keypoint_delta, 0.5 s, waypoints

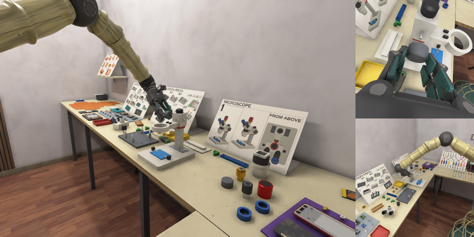R -58 225 931, 49 71 -51, -74 3 -67, 40. Base. Camera 393, 0 25 97, 100 -2 0

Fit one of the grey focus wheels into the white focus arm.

R509499490488503490506501508 B500500500
